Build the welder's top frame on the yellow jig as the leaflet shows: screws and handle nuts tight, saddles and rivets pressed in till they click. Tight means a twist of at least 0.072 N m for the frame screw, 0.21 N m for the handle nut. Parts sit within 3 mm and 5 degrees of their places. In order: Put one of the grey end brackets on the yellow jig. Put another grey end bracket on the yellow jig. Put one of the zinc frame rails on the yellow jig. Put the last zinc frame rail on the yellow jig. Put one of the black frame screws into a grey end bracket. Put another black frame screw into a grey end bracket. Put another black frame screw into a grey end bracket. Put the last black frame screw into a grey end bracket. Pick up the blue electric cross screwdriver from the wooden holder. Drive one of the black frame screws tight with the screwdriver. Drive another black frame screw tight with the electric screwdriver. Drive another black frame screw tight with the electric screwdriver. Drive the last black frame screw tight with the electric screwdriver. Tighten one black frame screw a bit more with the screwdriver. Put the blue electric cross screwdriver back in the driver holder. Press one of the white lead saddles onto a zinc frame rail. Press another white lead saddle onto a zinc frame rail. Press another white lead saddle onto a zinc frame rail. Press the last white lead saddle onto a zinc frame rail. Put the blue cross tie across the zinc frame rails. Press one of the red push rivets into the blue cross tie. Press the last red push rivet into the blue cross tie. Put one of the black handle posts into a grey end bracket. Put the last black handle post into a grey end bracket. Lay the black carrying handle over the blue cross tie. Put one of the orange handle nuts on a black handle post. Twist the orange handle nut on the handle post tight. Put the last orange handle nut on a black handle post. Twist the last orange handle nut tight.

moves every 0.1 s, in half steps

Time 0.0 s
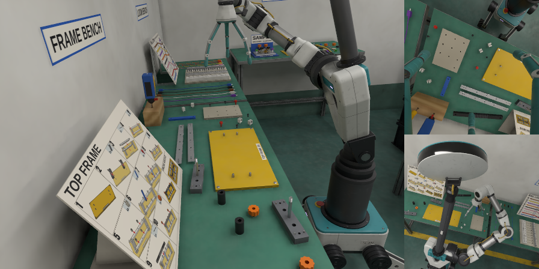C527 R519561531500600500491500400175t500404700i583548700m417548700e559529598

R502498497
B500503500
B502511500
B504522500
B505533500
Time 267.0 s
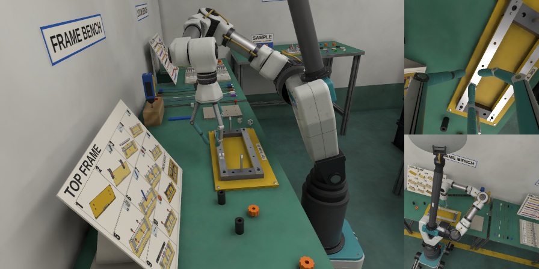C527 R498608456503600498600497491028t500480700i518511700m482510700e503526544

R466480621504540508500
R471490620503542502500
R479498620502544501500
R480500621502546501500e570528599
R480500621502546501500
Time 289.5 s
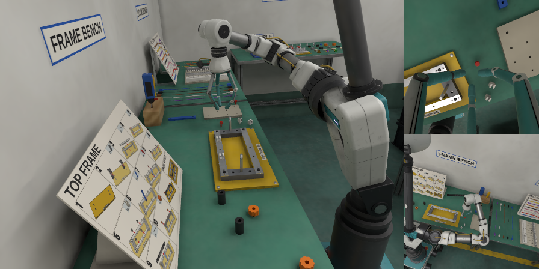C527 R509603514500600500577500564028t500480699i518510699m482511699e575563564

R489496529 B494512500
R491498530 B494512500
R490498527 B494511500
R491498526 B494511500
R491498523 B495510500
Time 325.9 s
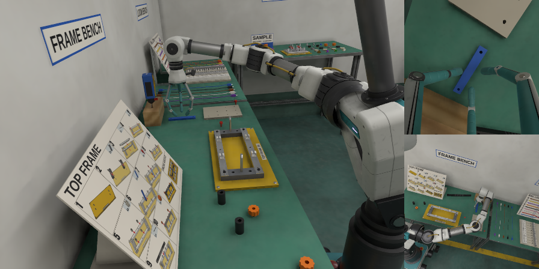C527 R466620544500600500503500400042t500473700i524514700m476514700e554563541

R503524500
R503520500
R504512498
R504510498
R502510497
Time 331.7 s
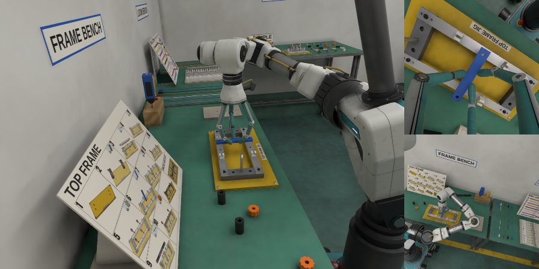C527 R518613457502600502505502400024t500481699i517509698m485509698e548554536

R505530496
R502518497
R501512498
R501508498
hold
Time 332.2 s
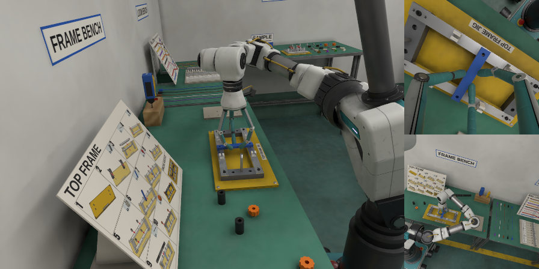C527 R518617457502600502505502400024t500481699i517509698m485509698e548556537

hold
hold
R504498498
R504500498500502503500
R506500499500504503500
R504500498500504503500
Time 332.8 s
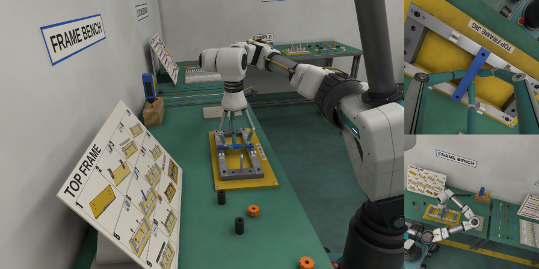C527 R518618457501600502503502400024t500481699i517509698m485509698e548557537

R504500498
hold
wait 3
R502498497
hold
R502500497
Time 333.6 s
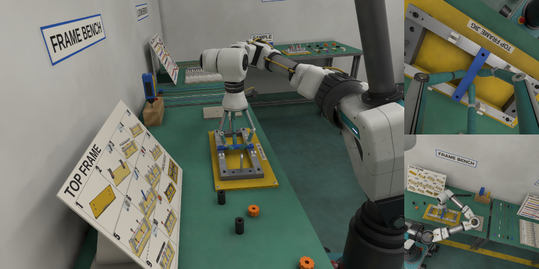C527 R518618457500600502503502400023t500482699i517509698m485508698e549557537

Rt500510497i499496500m503493499
Rt500508498i492497498m507497499
hold
Rm506496498
Ri497495498m503494498
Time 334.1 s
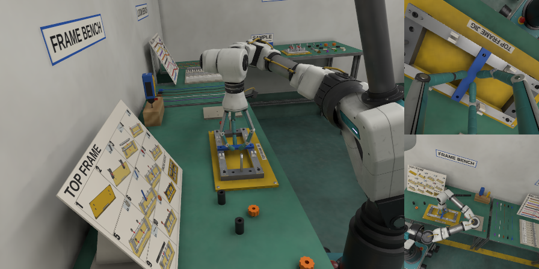C527 R518619457500600502503502400018t500484698i513509698m489509698e549557537

hold
hold
R501498498i499494499
R500498500
Rm501493498
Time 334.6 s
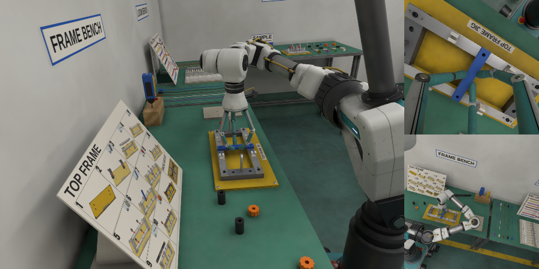C527 R518619457500600502503502400018t500484699i513509698m489509698e549557537

hold
Ri496497498m503496498
hold
hold
hold
R502496497499498502500
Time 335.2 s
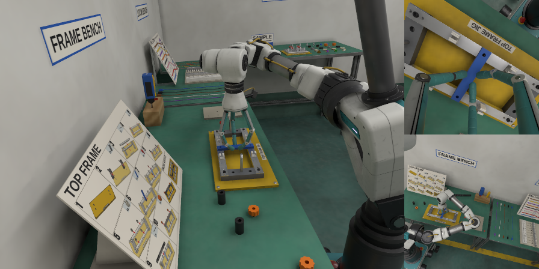C527 R518619457500600502503502400018t500484699i513509697m489509697e549557538

Ri498495499
R502496497500498500500
hold
hold
hold
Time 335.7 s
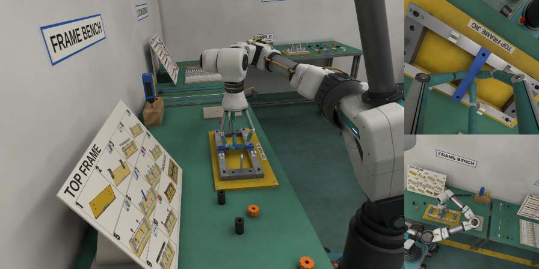C527 R518618457500600502504502400018t500484699i513509697m489509697e549557538

R501500498
R501500498502502501500
hold
Rt500508498i496496499m503495499
hold
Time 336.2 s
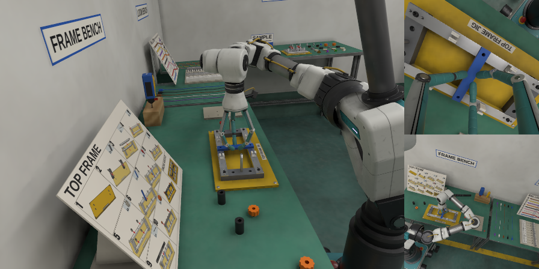C527 R518619457500600502503502400017t500485698i512509697m490509697e549557537

hold
hold
Rt500505499i497496499m503495499
Rt500502500i499499500m501498500
Rt500499500i501500500m499500500
Ri502501500m498501500
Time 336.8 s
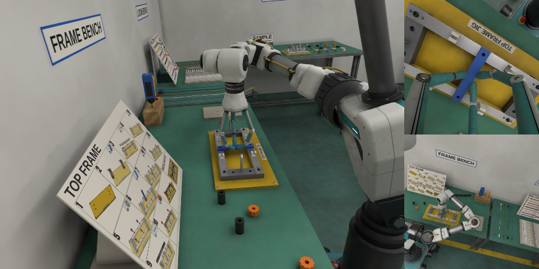C527 R518619457500600502503502400017t500484699i511509698m490510697e549557537

Rt500498499i503501500m497501500
Rt500498500i503502500m497502500
Rt500494500i506503500m494503500
Rt500491501i508503501m491503501
Rm491502502
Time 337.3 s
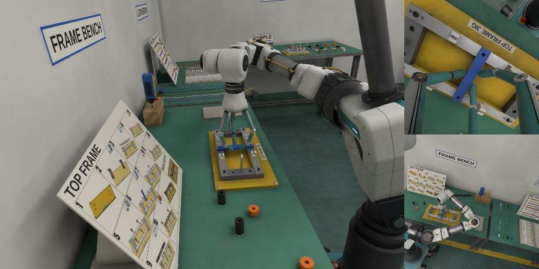C527 R518619457500600502503502400031t500477699i518513698m483513698e549557537

Ri505501502
Rm497500501
Rt500499500
Rm499500500
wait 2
R501490498
R502480497
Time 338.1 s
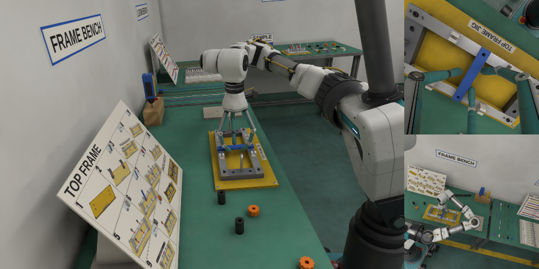C527 R518619457500600502503502400041t500473699i523514700m477514699e549557537

R501468498
R497460505500498500500
R480454535497488500500
R464450565497476500500
R452450588497470500500e557510533
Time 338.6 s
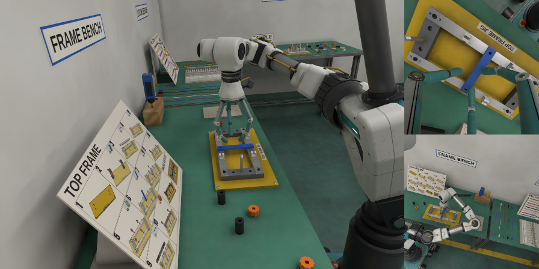C527 R515610463500600501510501400041t500473699i523514700m477514699e553556539

R449454596497466500500
R454466602500466500500
R460480609502464501500
R464490612502462501500
R472494612502462501500
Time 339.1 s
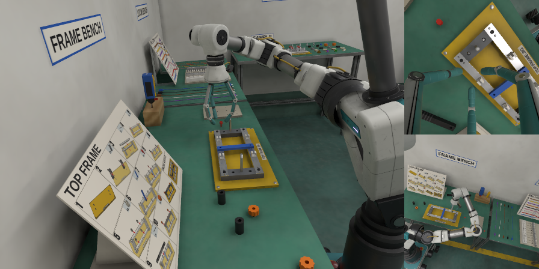C527 R505604487500600499536499407041t500473699i523514700m477514699e564559545

R493506613502462501500
R513520612502462501500
R527530607502464501500
R529536597502468501500
R523538568502478501500
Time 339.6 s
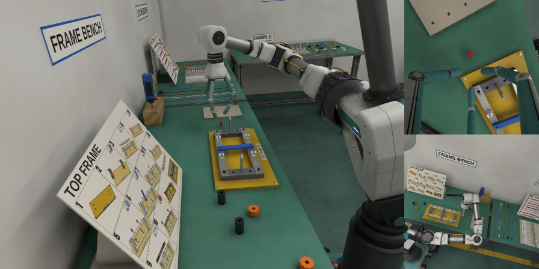C527 R507609512500600499560499420041t500473699i523514700m477514699e580566551

R517538542
R512532521
R508524513
R505514506
hold
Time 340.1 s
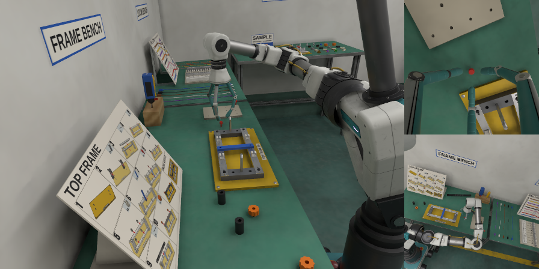C527 R509616518500600499564500423041t500473699i523514700m477514699e587569552

hold
hold
R501504498t500502500i497498500m502499500
R501512498t500505500i495497500m504498500
R502518501i495497500
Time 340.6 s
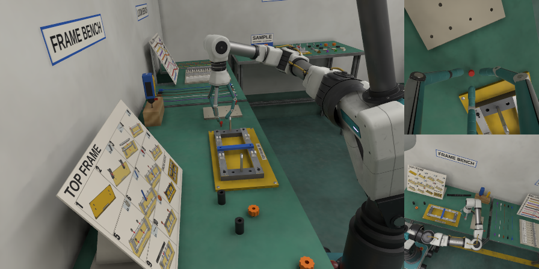C527 R509617519500600499564500423037t500475699i521512700m478513699e587570552

R502518501t500505500i496498500m504498500
R502514501t500501500i497498499m502499500
R501512498t500506498i492495497m507496498
R501510498t500501500i499499500m500499500
R502508497t500504499i495497499m504497499
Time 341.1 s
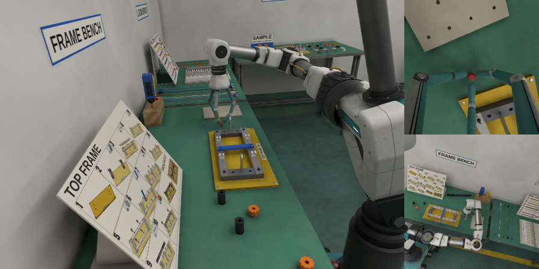C527 R509621519500600499564500423022t500481699i514508699m484509699e588571552

Rt500499501i504502501m498501501
Ri503502501
R501498498
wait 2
R504498498
R504500498
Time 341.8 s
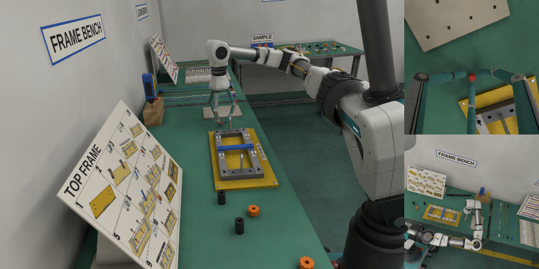C527 R509622519500600499564500423025t500481699i517510700m483510699e588571552

hold
hold
R501498498
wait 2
Rt500504500i495497500m504498500
hold
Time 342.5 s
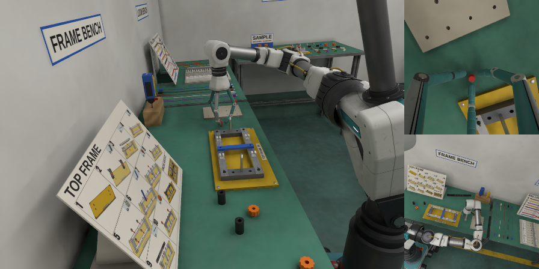C527 R509623519500600499564500423024t500482699i516509700m484509699e589571552

Rt500504500i495497500
Rt500504500i495497500m504498500
Rt500504500i495497500
Rt500504501i495497500m503498501
Rt500501500i497498499m502499500
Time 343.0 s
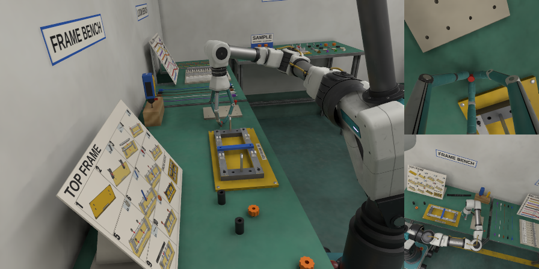C527 R509622519500600499564500423011t500488700i509505700m488507700e589571552

Rt500505498i493496497m507496497
Ri493496496
hold
Ri494497497
Ri494497498
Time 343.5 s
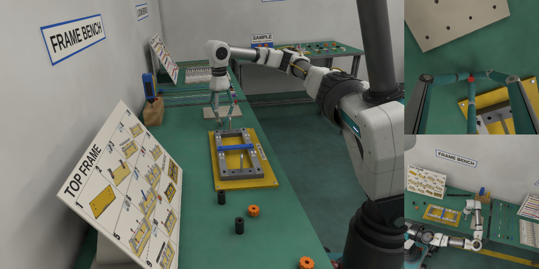C527 R509623519500600499564500423010t500488699i508505699m489506699e589571552

hold
hold
R502492497
R502486497
R501482498
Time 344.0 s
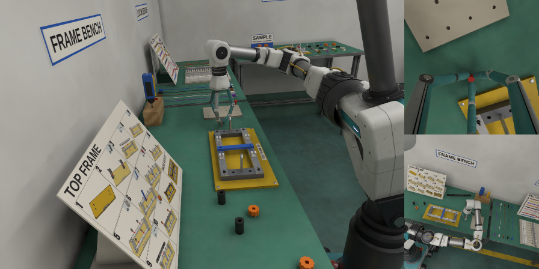C527 R509622519500600499564500423010t500488699i508505699m489507699e589571552

R501482498
R501482498
R501484496
R501488498
hold
